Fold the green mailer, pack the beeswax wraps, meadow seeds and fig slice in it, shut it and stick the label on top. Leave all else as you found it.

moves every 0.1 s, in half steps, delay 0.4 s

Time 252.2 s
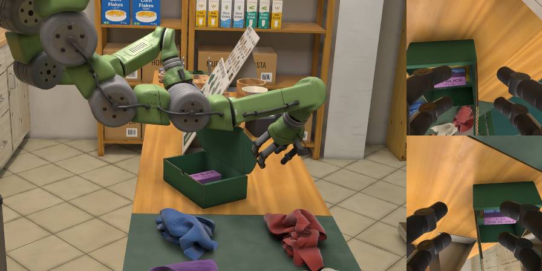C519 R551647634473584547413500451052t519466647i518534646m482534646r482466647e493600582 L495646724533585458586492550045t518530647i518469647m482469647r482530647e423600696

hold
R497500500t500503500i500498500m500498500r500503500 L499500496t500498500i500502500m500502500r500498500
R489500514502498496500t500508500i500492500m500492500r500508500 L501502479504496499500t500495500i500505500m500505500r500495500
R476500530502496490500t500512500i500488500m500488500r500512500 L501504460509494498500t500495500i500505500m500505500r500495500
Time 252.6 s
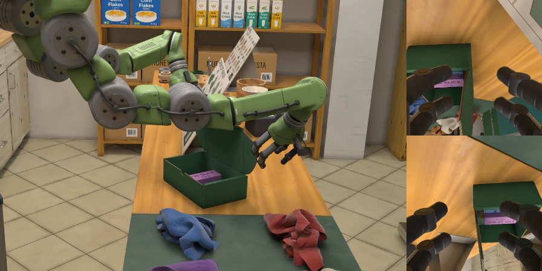C519 R551648634473584547413500451052t519466647i518534646m482534646r482466647e493599582 L497648727531583454587495549045t518530647i518469647m482469647r482530647e425599698

R465500536503496487500t500503499i500497499m500497499r500504499e469538515 L504502448509494498500t500495500i500505500m500505500r500495500e490522472
R463500537501496489500t500513496i500483495m500483495r500518494e482524510 L511498447t500495500i500505500m500505500r500495500e495528465
R466500538501498492500t500504500i500497500m500497500r500504500 L518498449502498499500t500497499i500504499m500504499r500496499
R469500541501498494500i500498501m500498501 L523502455t500490496i500515495m500515495r500485495
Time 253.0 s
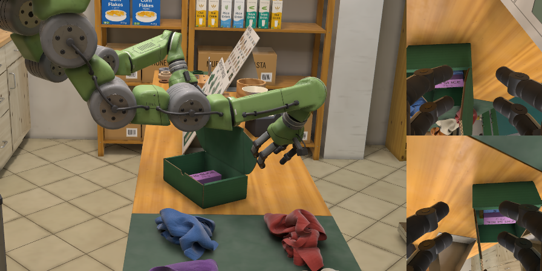C519 R550648636474584548413502450042t519471647i518530646m482530646r482471647e491601583 L497648724532584457586493551039t518527647i518472647m482472647r482527647e423603694

R473500543t500506499i500491498m500491498r500509498 L517500473t500499500i500502500m500502500r500498500
R473500540t500499501i500501501m500501501r500498501 Lt500494499i500509498m500509498r500491498
R480498526 Lt500504502i500494502m500495502r500506502
L496496498
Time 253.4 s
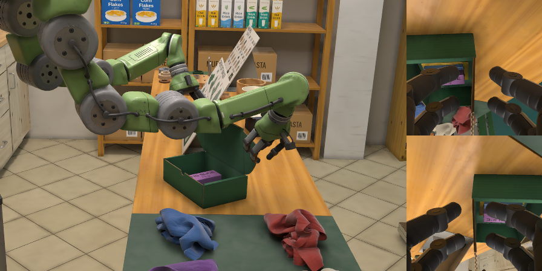C519 R544648643479585548415508448020t519481645i518518644m482518644r482483644e486605586 L499648715534585460585491552029t518522646i518477646m482477646r482522646e422608688

Rt500498500 Li500494502m500494502
Re506522501 Lr500503501
hold
R499500498
